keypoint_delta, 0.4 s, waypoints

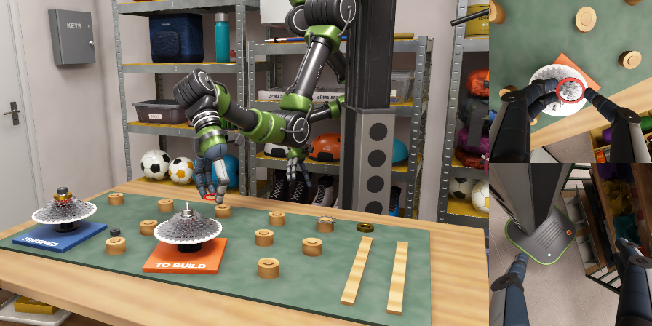R 219 508 1703, 8 82 -56, -58 -42 -70, 126, tips 0 -75 146, 12 74 147, -12 74 147. L -76 303 926, 0 100 2, 51 1 -86, 37, tips 0 28 145, 12 -26 147, -12 -26 147. Base. Camera 1352, 0 24 97, 100 2 0

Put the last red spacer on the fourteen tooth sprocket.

R500500500i500500500m500500500 L440521497489501512508501489t500495499i500504499m500505499 B500500500
